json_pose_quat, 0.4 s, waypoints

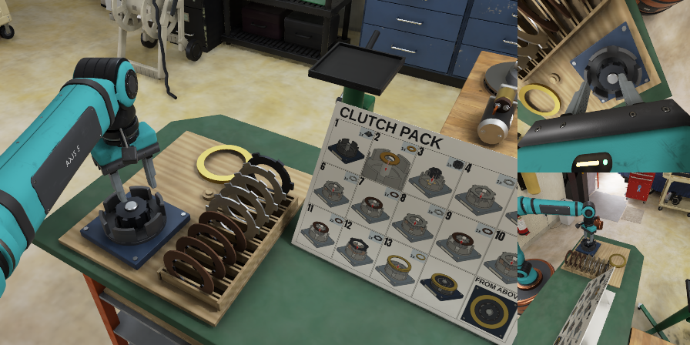R 636 285 1029, -1 -6 -100, -95 31 -1, 52. Base. Camera 239 -284 1629, 62 44 -65, 57 -82 -1
{"arm": {"position": [0.636, 0.285, 1.029], "rotation": [0.021, 0.588, -0.808, 0.024], "gripper": 0.052}, "base": [0.000, 0.000, 0.000]}

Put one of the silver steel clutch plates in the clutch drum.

{"arm": {"position": [0.705, 0.178, 1.060], "rotation": [0.165, 0.703, -0.669, 0.175], "gripper": 0.016}}
